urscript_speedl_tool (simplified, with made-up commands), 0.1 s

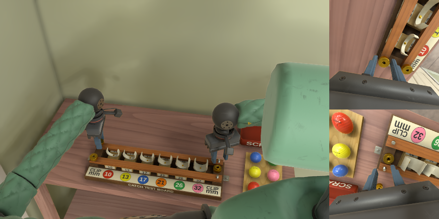R 187 954 788, 0 100 0, -95 0 -32, 37. L -260 955 874, 1 100 0, -3 0 -100, 37. Base. Camera 1022, -1 67 74, 100 1 0

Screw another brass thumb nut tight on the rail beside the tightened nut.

right: speedl(in_tool([0.004, 0.000, 0.003, 0.01, -0.01, -1.84]), a=5)
right: rq_move(170)
left: speedl(in_tool([0.000, 0.000, 0.000, 0.02, -0.01, -1.83]), a=5)
left: rq_move(169)
set_base([0.000, 0.000, 0.00])
